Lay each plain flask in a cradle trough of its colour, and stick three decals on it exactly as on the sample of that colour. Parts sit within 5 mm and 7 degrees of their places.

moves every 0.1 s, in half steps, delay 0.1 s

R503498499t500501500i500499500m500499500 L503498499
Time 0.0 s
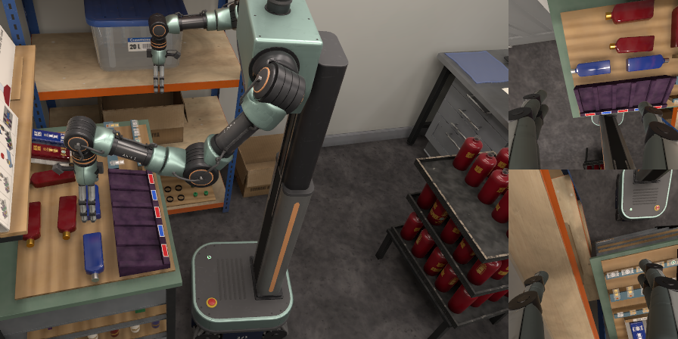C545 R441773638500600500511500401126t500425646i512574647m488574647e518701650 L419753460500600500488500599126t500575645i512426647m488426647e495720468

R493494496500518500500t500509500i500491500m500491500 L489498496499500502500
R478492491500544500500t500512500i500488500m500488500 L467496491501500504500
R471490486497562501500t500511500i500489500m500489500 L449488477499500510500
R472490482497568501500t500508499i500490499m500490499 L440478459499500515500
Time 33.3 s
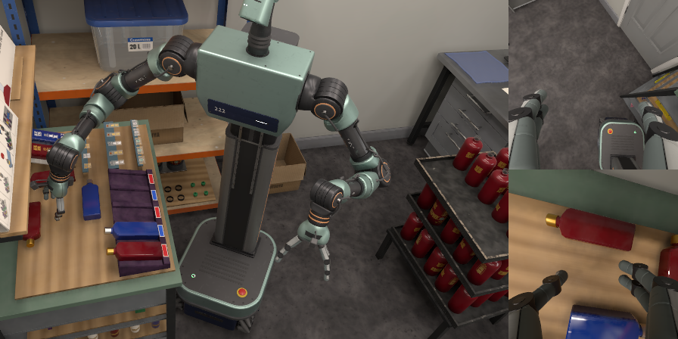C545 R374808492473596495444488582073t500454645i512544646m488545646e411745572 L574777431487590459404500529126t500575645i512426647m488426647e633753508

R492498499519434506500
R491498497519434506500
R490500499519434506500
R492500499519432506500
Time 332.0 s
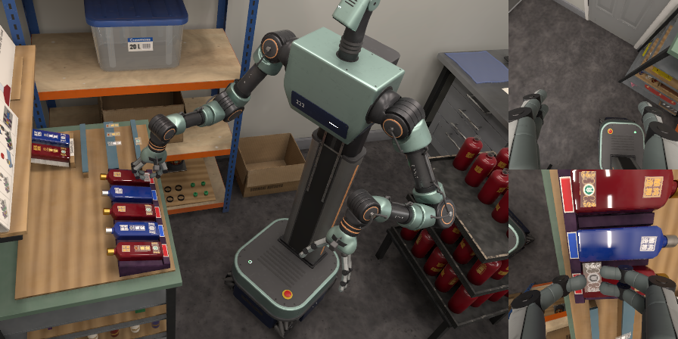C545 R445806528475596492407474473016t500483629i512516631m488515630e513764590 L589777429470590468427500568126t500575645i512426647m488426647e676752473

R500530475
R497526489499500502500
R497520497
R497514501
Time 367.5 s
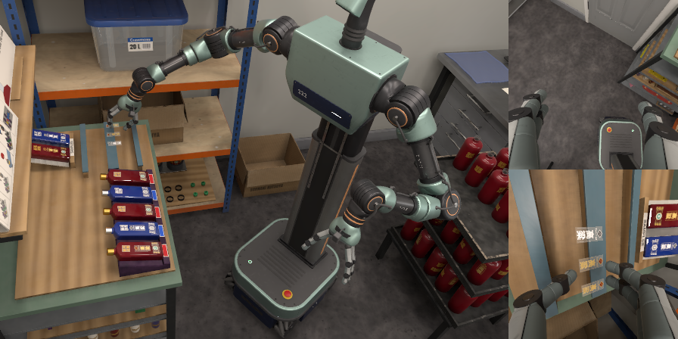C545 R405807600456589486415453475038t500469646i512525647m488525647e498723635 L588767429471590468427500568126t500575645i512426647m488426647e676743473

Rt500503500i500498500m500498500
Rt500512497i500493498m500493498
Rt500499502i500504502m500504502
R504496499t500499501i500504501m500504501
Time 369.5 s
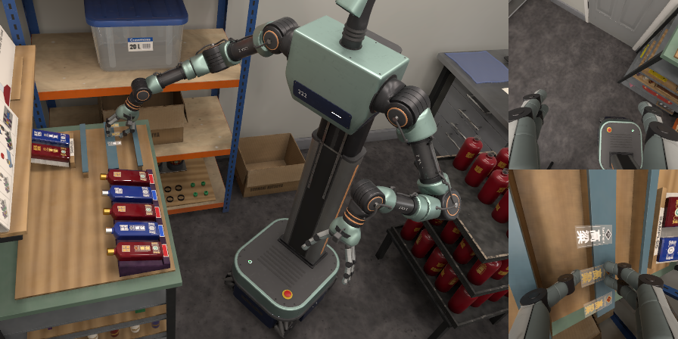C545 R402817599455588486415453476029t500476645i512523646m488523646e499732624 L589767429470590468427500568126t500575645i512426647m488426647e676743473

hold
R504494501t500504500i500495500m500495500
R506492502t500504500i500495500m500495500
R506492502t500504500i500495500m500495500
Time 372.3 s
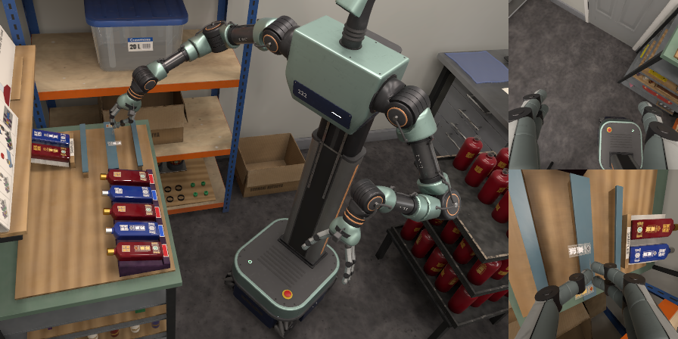C545 R406798591452587486417450476000t500491645i512505646m488505646e497718637 L589767429471590468427500568126t500575645i512426647m488426647e676743473

R547478396496498511500
R547484391496500513500
R547486391495500515500
R547488391495500515500
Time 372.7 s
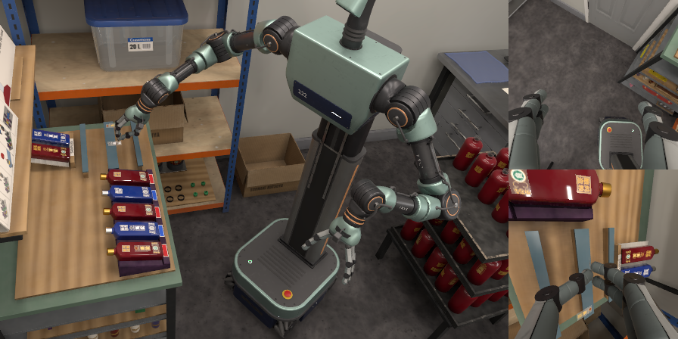C545 R416793567444581484422442477000t500491645i512505646m488505646e501726634 L589767429471590468427500568126t500575645i512426647m488426647e676743473

R546490393495500515500
R549494392495500515500
R549496390496500518500
R546498393496500518500
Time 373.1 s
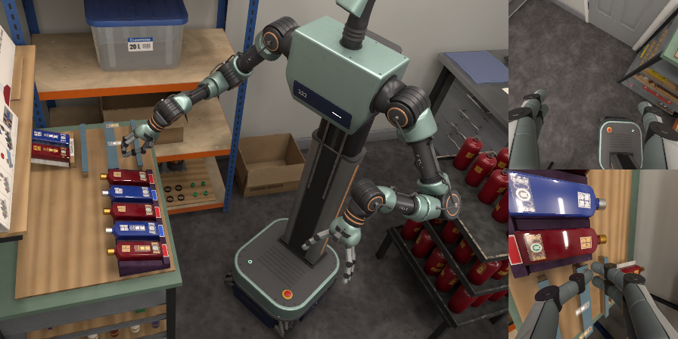C545 R426791543436574481429433479000t500491645i512505646m488505646e512746619 L589767429471590468427500568126t500575645i512426647m488426647e676743473

R545502395495500515500
R545506391496498513500
R543508394497498514500
R540514399496500511500
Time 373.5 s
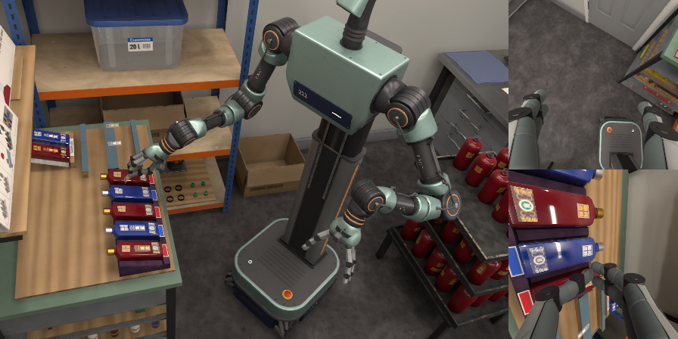C545 R435792520428566478437425481000t500491645i512505646m488505646e529759595 L589767429470590468427500568126t500575645i512426647m488426647e676743473

R535522406497500509500
R526528422497500508500
R516528444498500506500
R508518471
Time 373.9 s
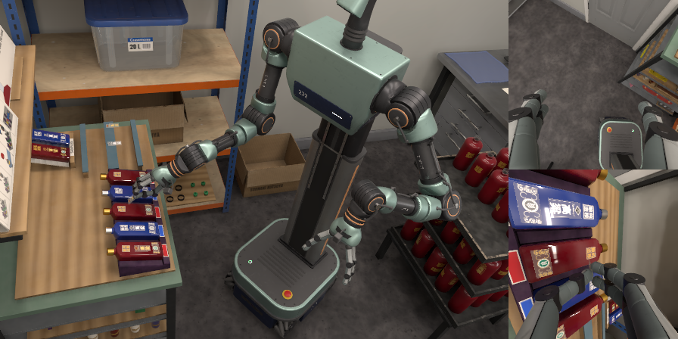C545 R442797502424561478442421482000t500491645i512505646m488505646e540761575 L589767429470590468427500568126t500575645i512426647m488426647e676743473

hold
hold
hold
hold
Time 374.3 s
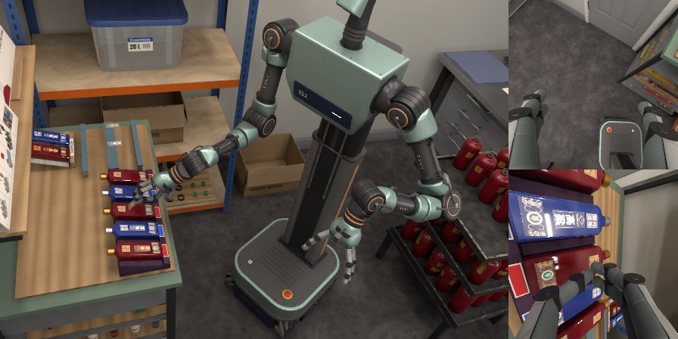C545 R443799499423560477442420483000t500491645i512505646m488505646e541760571 L589767429470590468427500568126t500575645i512426647m488426647e676742473

hold
R499498504
R498500506
hold
hold
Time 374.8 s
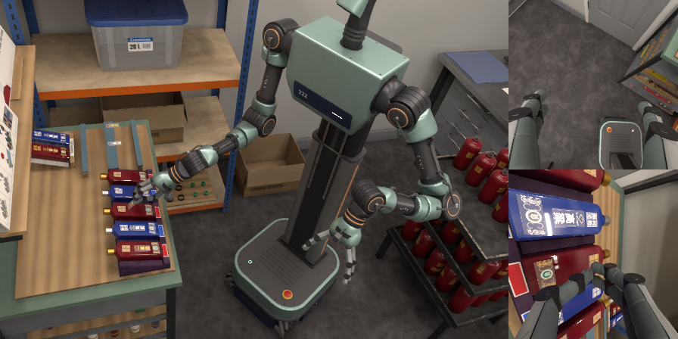C545 R442799499423560477442420483000t500491645i512505646m488505646e541760571 L589767429470590468427500568126t500575645i512426647m488426647e676743473

hold
R498510499502500494500
R494520498503500484500
R496520499506500475500
R501514503509500465500
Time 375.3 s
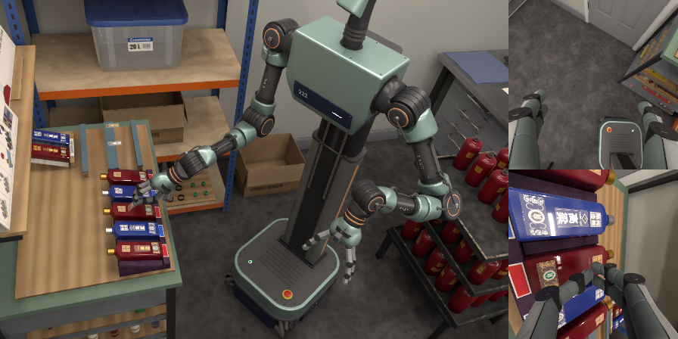C545 R442801499427564478438423482000t500491645i512505646m488505646e538760571 L589767429470590468427500568126t500575645i512426647m488426647e676743473

R503510503511500461500
R501508503511500461500
R499508502511500461500
R497508501511500461500
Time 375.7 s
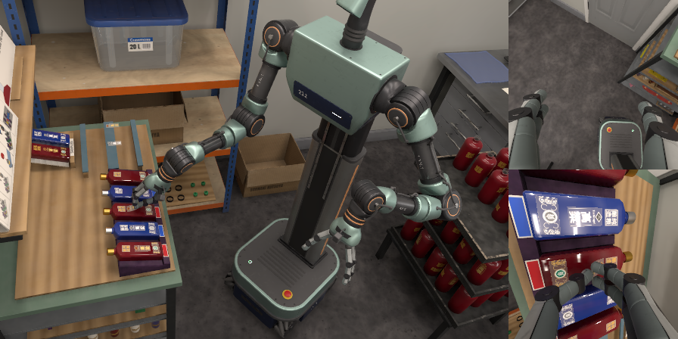C545 R442805499446582484421443477000t500491645i512505646m488505646e529757567 L589767429470590468427500568126t500575645i512426647m488426647e676742473

R496508501511500461500
R494510500511500461500
R494512500511500460500
R494512500510500463500
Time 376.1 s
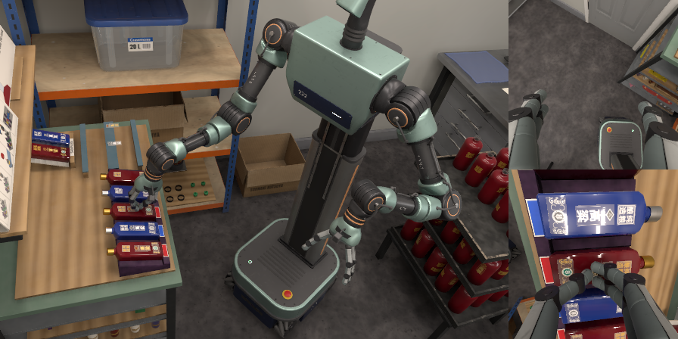C545 R442807499471595492409470473000t500491645i512505646m488505646e515750561 L589767429470590468427500568126t500575645i512426647m488426647e676742473

R497508501506500477500t500508496
hold
R503508503501500498500
hold
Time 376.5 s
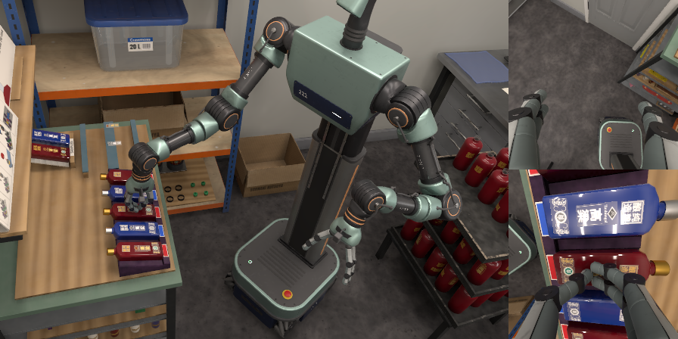C545 R441808499488599496405487472000t500491645i512504646m488504646e506742555 L589767429470590468427500568126t500575645i512426647m488426647e676742473

hold
Rt500497499i500499500m500499500
Ri500499500m500499500
Rt500497499i500501500m500501500
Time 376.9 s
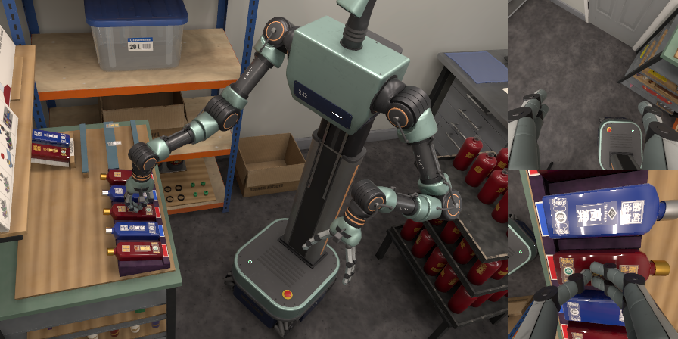C545 R441808499488599496405487472000t500489645i512504646m488504646e506742555 L589767429470590468427500568126t500575645i512426647m488426647e676742473

Rt500497499
Rt500496499
Ri500501501m500501501
Rt500496499
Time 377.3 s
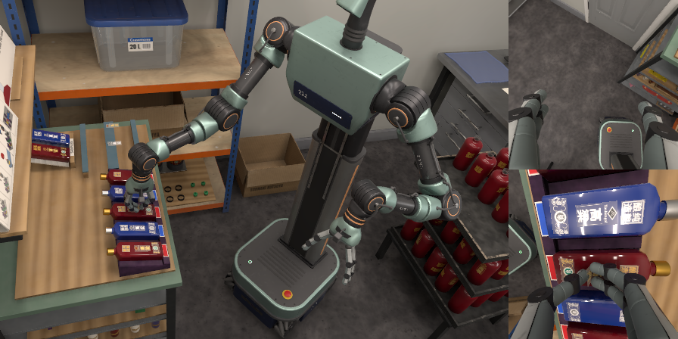C545 R441808499488599496405487472002t500485644i512504645m488504645e506742555 L589767429470590468427500568126t500575645i512426647m488426647e676742473

Rt500496499
hold
hold
Rt500491502
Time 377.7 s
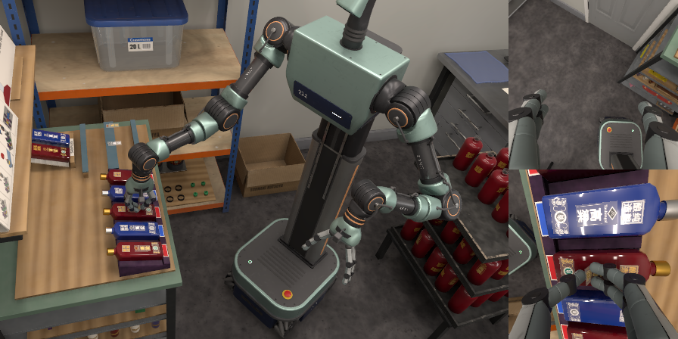C545 R441808499488599496405488472006t500481643i512503645m488504645e506742555 L589767429470590468427500568126t500575645i512426647m488426647e676742473

Rt500491502
Rt500487502
Rt500489501
Rt500492500
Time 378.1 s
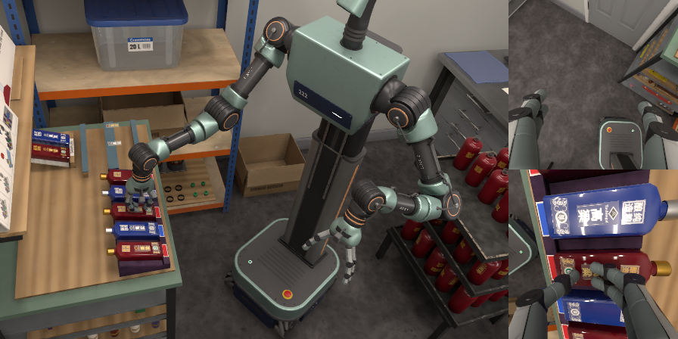C545 R441808499488599496405488472017t500470645i512503645m488504645e506742555 L589767429470590468427500568126t500575645i512426647m488426647e676742473

hold
hold
hold
R503498503498500506500
R503488503496500511500
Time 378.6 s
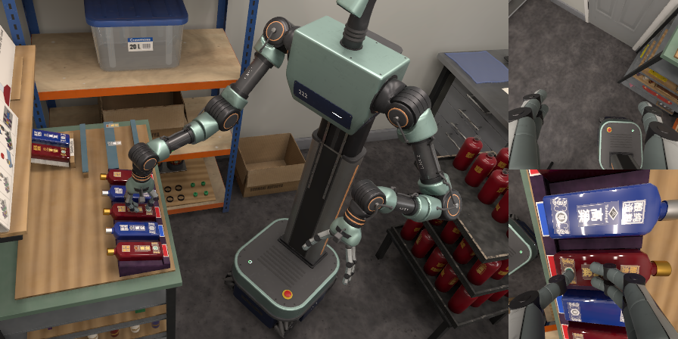C545 R441808499488599496405488472023t500464645i512504645m488504645e506742555 L589767429470590468427500568126t500575645i512426647m488426647e676742473

R492484499495500515500
R480484497495500515500t500499500
R478494497497500514500
R482502498499500510500
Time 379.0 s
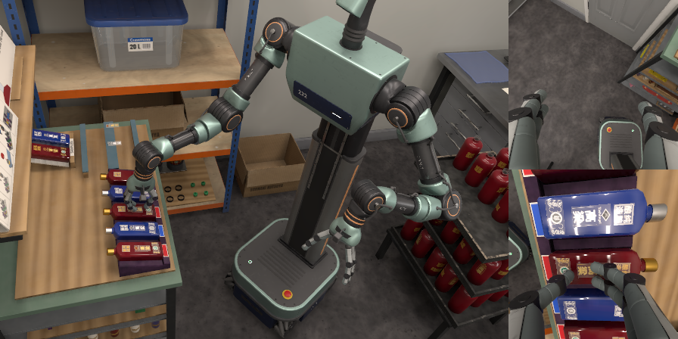C545 R439806498480598493406479472024t500464645i512504646m488505646e509745557 L589767429470590468427500568126t500575645i512426647m488426647e676742473

R488508498498500506500
R494512500
hold
Ri500502501m500502501
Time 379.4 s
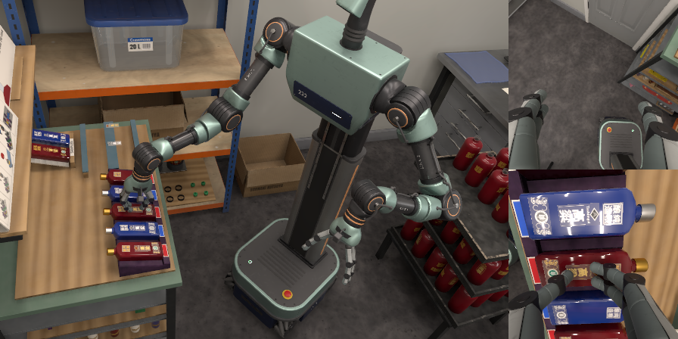C545 R436807497475597492407474473024t500462645i512503645m488504645e509745557 L589767429470590468427500568126t500575645i512426647m488426647e676742473

R501500503t500502501
R505492504
R507482504
R509472505t500500499m500499500
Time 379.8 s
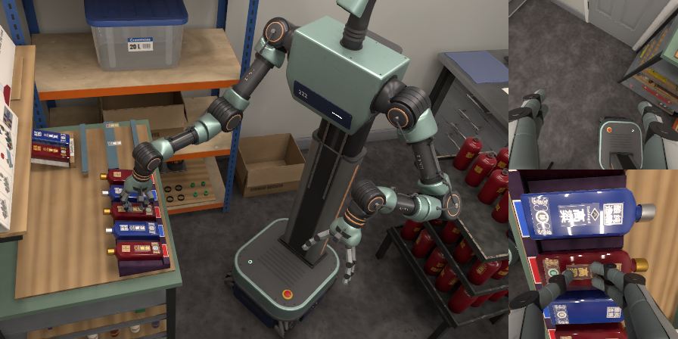C545 R437807498475597493407474473024t500463646i512505646m488505646e509745557 L589767429470590468427500568126t500575645i512426647m488426647e676743473

R509470503t500499500m500499500
R508476503t500499500
Rt500499500
hold
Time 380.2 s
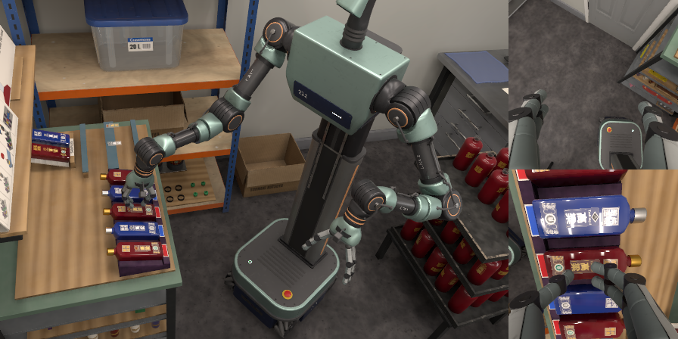C545 R438801498475597492407474473024t500463646i512505646m488504646e510746558 L589767429470590468427500568126t500575645i512426647m488426647e676742473

hold
R501498503m500501500
R502494507t500513500i500515501m500516501
R499484523i500518500m500519500
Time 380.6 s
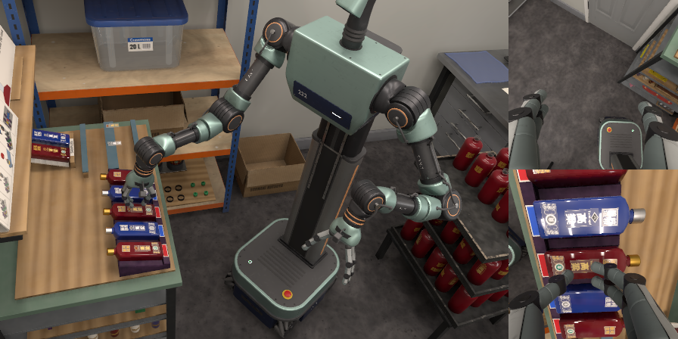C545 R438801498475597493407474473025t500463646i512505646m488504646e510746558 L589767429470590468427500568126t500575645i512426647m488426647e676742473

R495474547499500502500
R487472576499500504500i500508500m500508500
R481480597498500506500
R472488609498500506500
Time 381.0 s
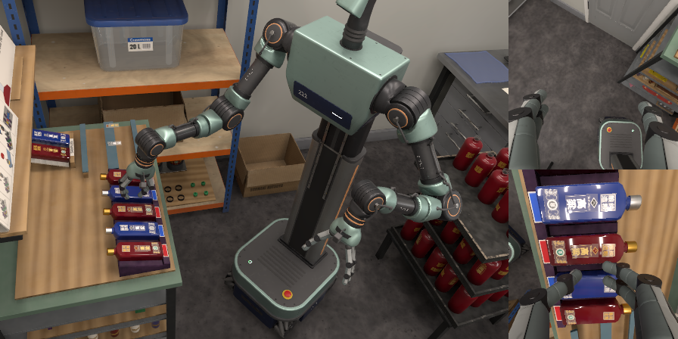C545 R437797507474596492408473473030t500475646i512522646m488522646e510749566 L589767429470590468427500568126t500575645i512426647m488426647e676742473

R470496616497500508500
R469502612497500508500
R469506614497500508500
R467508613497500509500
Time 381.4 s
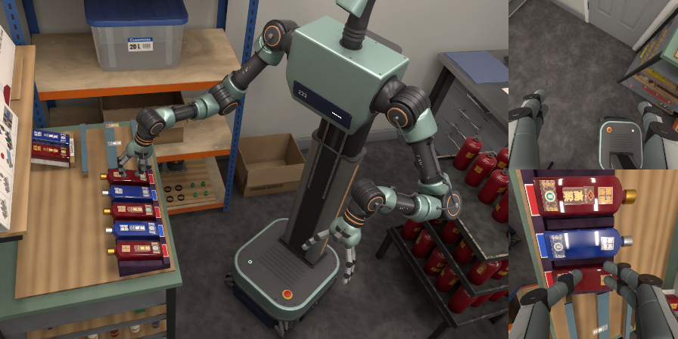C545 R430796530469594490409467473030t500476646i512522647m488523647e506750589 L589767429470590468427500568126t500575645i512426647m488426647e676742473

R467512613497500509500
R466514615497500509500
R465516611497500509500
R466520609499500508500
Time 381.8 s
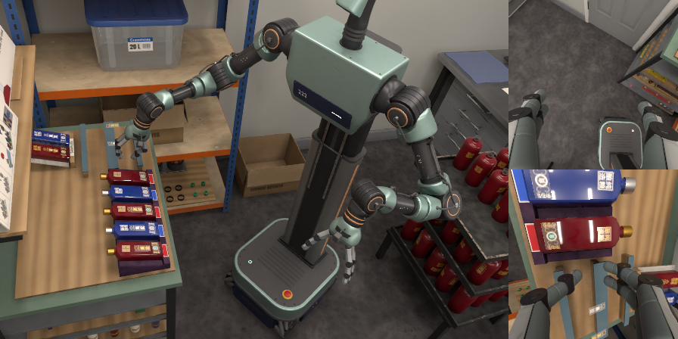C545 R422799553463592488412461474030t500476646i512522647m488523647e503742614 L589767429470590468427500568126t500575645i512426647m488426647e676742473

R464524608499500508500
R463530604497500508500
R465534592498500506500
R472538573499500504500
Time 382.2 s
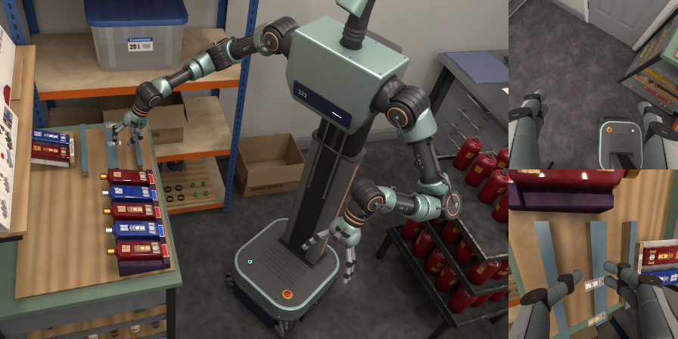C545 R414804576457590487414455474030t500476646i512523647m488523647e501731629 L589767429470590468427500568126t500575645i512426647m488426647e676743473

R478536547499500504500
R488522523
hold
hold
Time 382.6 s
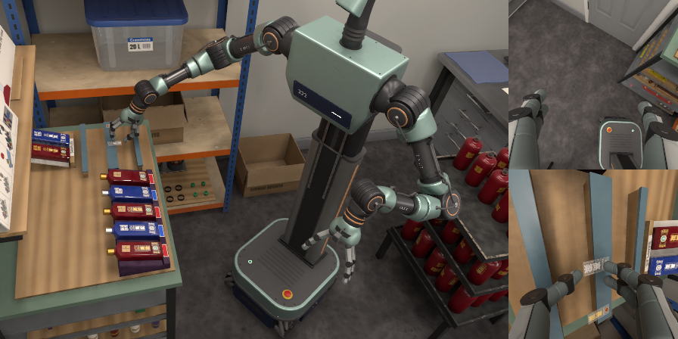C545 R409811587455588486415453475030t500476646i512523647m488523647e501731629 L589767429470590468427500568126t500575645i512426647m488426647e676743473

R504498501
R502500501
R500510500
R499522497502500501500
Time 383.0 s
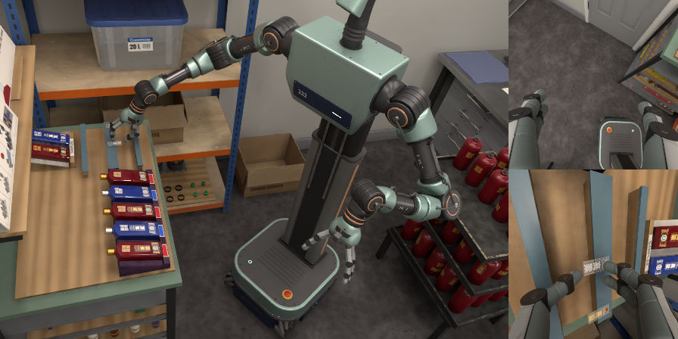C545 R409811587455588486415453475030t500476646i512523647m488523647e501731629 L589767429470590468427500568126t500575645i512426647m488426647e676743473

R497524497
R492520497
R491510497
R491506497
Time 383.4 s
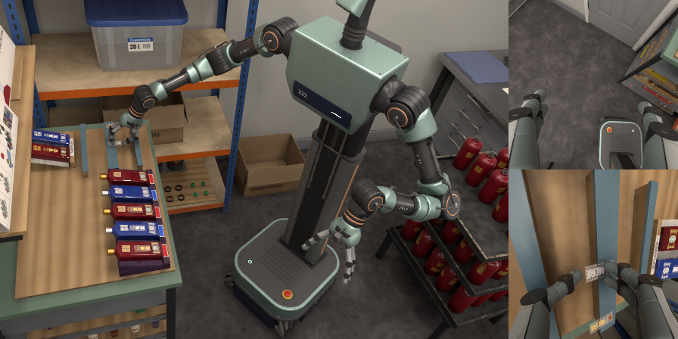C545 R407816586455588487415453475030t500476646i512523647m488523647e501735624 L589767429470590468427500568126t500575645i512426647m488426647e676743473

R494500498
hold
hold
hold
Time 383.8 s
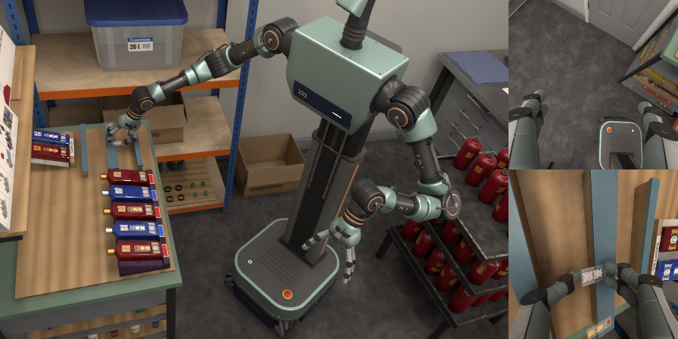C545 R406817586455588487415453475030t500476646i512523647m488523647e501736622 L589767429470590468427500568126t500575645i512426647m488426647e676743473

hold
R503498499
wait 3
R504496501t500505500i500495500m500495500
R504494501
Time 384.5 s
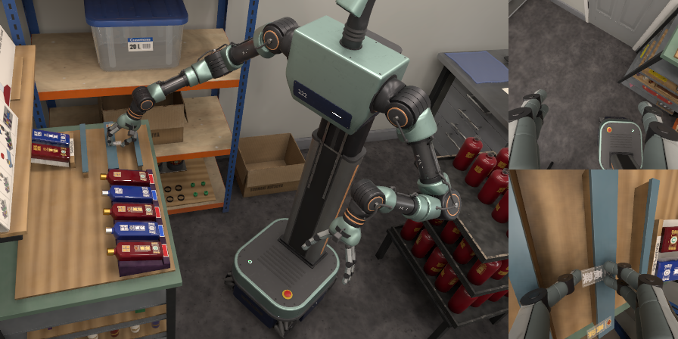C545 R406817585455588487415453475030t500476646i512523647m488523647e501736622 L589767429470590468427500568126t500575645i512426647m488426647e676743473

R504492501t500505500i500494500m500495500
R506492502t500505500i500494500m500495500
R506492502t500505500i500495500m500495500
R506492502t500505500i500494500m500495500
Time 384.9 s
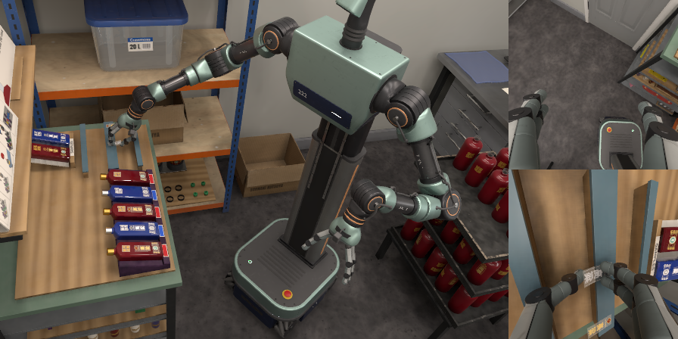C545 R407816586455588487415453475019t500482646i512517647m488517647e501736623 L589767429470590468427500568126t500575645i512426647m488426647e676743473

Rt500505500i500494500m500495500
R504494501t500505500i500494500m500495500
R504492501t500505500i500494500m500495500
R506492502t500505500i500494500m500494500
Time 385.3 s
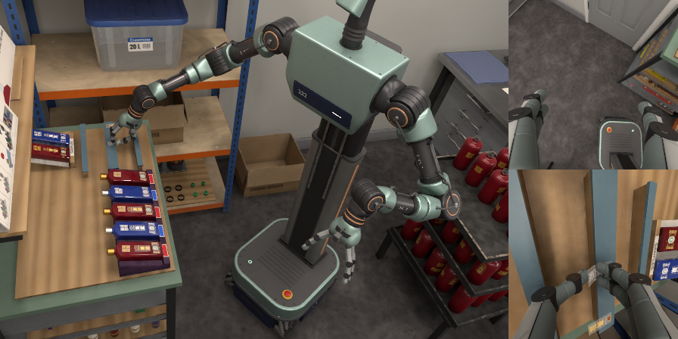C545 R407816586455588487415453475006t500488646i512510647m488512647e501735624 L589767429470590468427500568126t500575645i512426647m488426647e676743473

Rt500505500m500494500
R504496501t500502499i500498499m500498499
Rt500505498i500496498m500497498
R502496501t500508496i500493497m500495497
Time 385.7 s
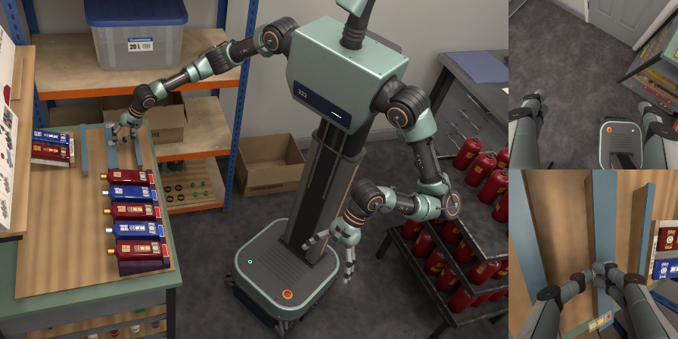C545 R408815586455588487415453475000t500491646i512507648m488507647e501734625 L589767429470590468427500568126t500575645i512426647m488426647e676743473

R500490500t500508496i500493497
R500480500t500509496i500492497m500493497
R497468501
R496460501
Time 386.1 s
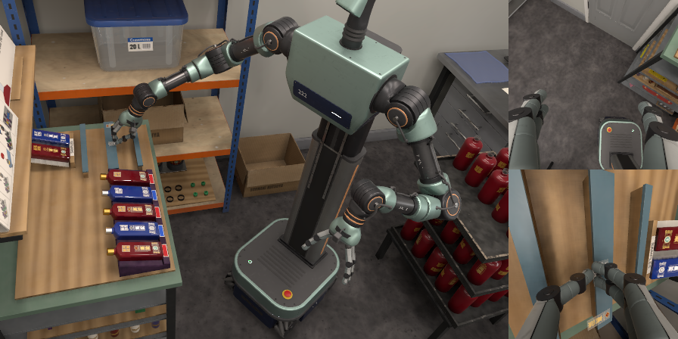C545 R408814586455588487415453475000t500493645i512506647m488507646e501733626 L589767429470590468427500568126t500575645i512426647m488426647e676743473

R496452499
R500452500
R500466500
hold
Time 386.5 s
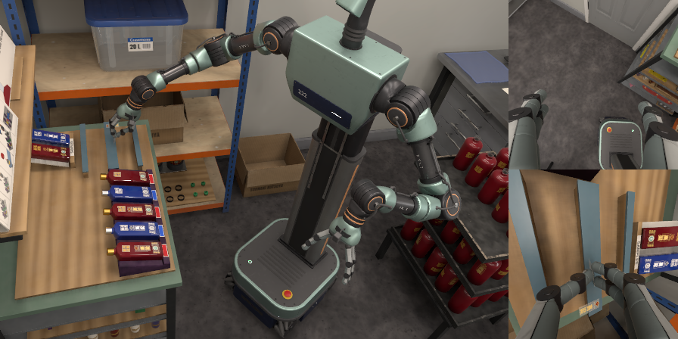C545 R407804586455588487415453475000t500493645i512505647m488507646e499727631 L589767429470590468427500568126t500575645i512426647m488426647e676743473

hold
hold
R512480483499500504500
R521462461497500508500
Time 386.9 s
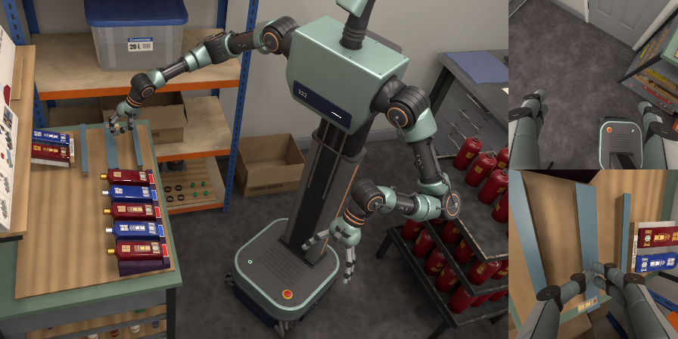C545 R406803586455588487415453475000t500493645i512505647m488507646e498727631 L589767429471590468427500568126t500575645i512426647m488426647e676743473

R534458435496500511500
R546466412496500513500
R553474397496500518500
R552480393495500522500
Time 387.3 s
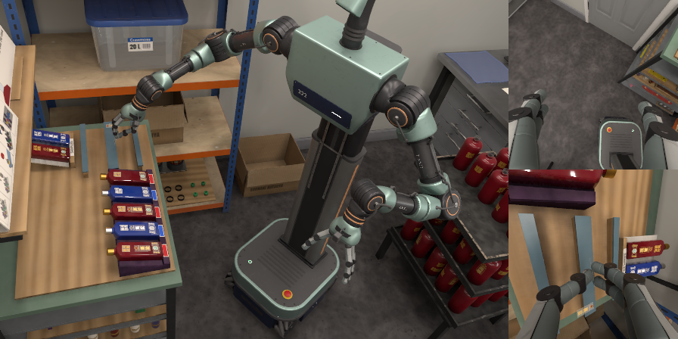C545 R413796573449585485419447476000t500493645i512505647m488507646e500727633 L589767430470590468427500568126t500575645i512426647m488426647e676743473

R555486390492500523500
R554490389492500525500
R553494391492500523500
R554500389492500523500
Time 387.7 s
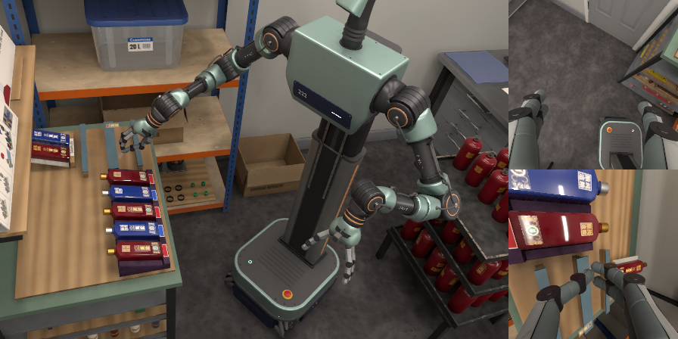C545 R424793550436575481428433479000t500493645i512505647m488507646e512744622 L589767429471590468427500568126t500575645i512426647m488426647e676743473

R549508392495500522500
R543516401496500518500
R533526418496500513500
R521530444497500509500
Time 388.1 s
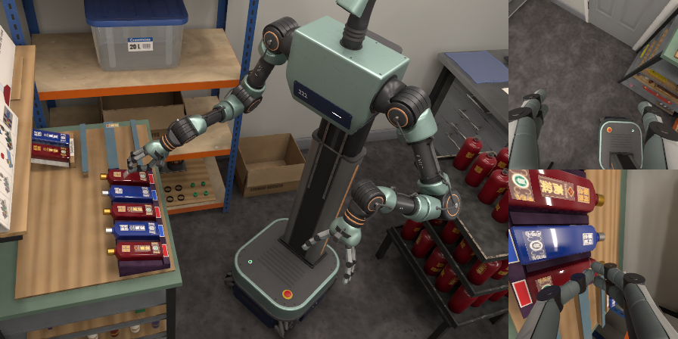C545 R434794527426564478439423482000t500493645i512505647m488507646e530759599 L589767429471590468427500568126t500575645i512426647m488426647e676743473

R508520471
hold
hold
hold
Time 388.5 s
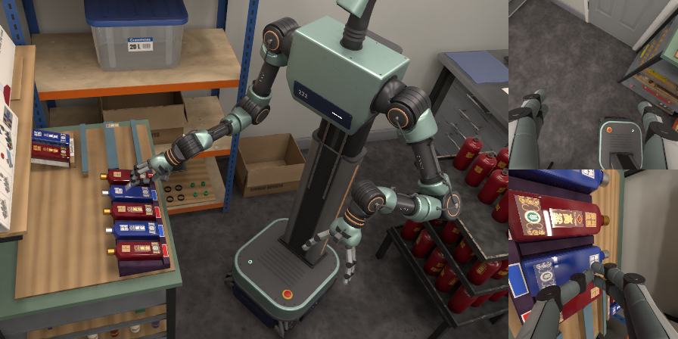C545 R436798519423560478442420483000t500493645i512505647m488507646e536761590 L589767429470590468427500568126t500575645i512426647m488426647e676743473

hold
hold
hold
R499500504
hold
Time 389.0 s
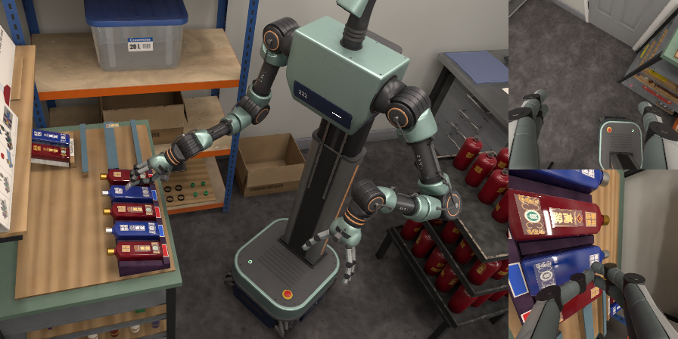C545 R436798519423560478442420483000t500493645i512505647m488507646e536761590 L589767429470590468427500568126t500575645i512426647m488426647e676743473

hold
R501498503
hold
R499504502498502499500
R497516501496504494500
R498522499499504485500
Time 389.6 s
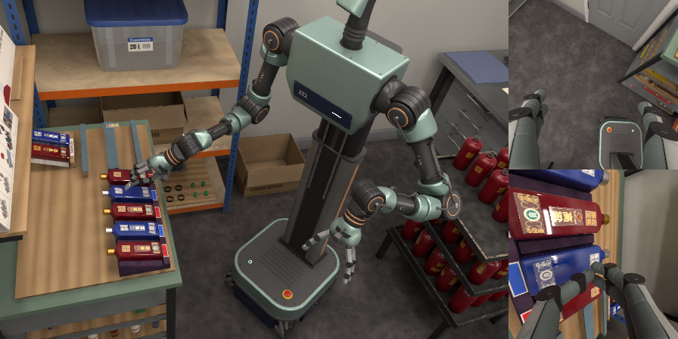C545 R436799519423560478442420484000t500493645i512505647m488507646e535761591 L589767429470590468427500568126t500575645i512426647m488426647e676743473

R500518500504504476500
R503512503506502468500
R503508503508500465500
R503506503509500465500
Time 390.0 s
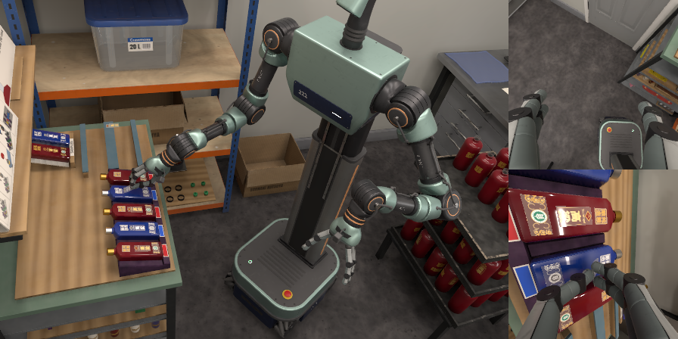C545 R436803519433572481430431484000t500493645i512505647m488507646e530760588 L589767429470590468427500568126t500575645i512426647m488426647e676743473

R502506501509500467500
R499506502509500465500
R499508502509500465500
R497508501509500465500
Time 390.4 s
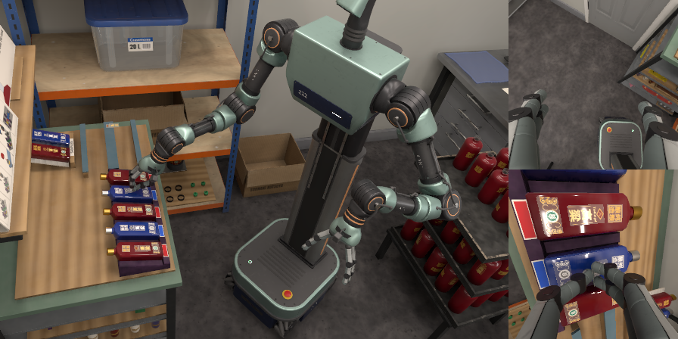C545 R437806519453587486415451480000t500493645i512505647m488507646e521757584 L589767429470590468427500568126t500575645i512426647m488426647e676743473

R496508501509500467500
R494508500509500467500
R494510500509500467500
R496508499507500473500
